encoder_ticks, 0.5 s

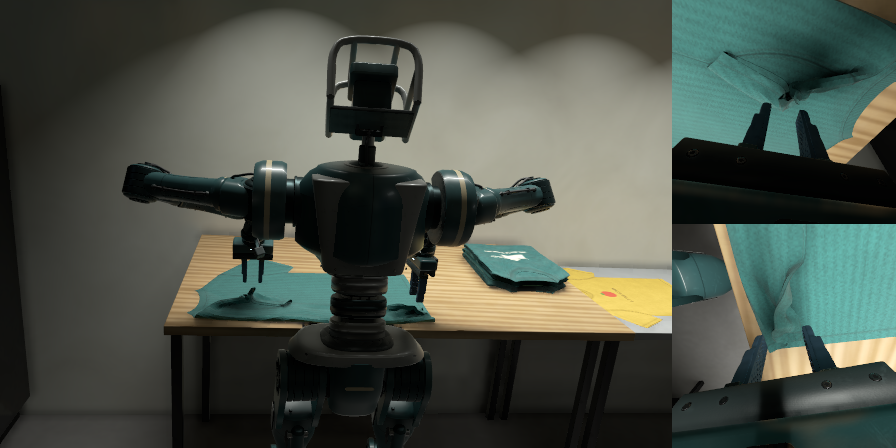R joints 96 62 -124 142 -110 69 -14, 255 -213 74, -3 3 -100, 99 12 -2, 45. L joints 94 72 -119 140 -119 70 -106, 317 256 85, 19 0 -98, -1 100 0, 33. Torso joints 448. Base. Camera -1194 193 695, 95 -11 -28, -9 -99 7
3140,2754,634,3668,795,2835,1888,45,3121,2866,696,3638,689,2843,847,33,448,0,0,2048

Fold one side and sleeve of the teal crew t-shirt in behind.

3126,2747,635,3685,757,2852,1974,45,3101,2881,684,3664,617,2834,874,33,448,0,0,2048
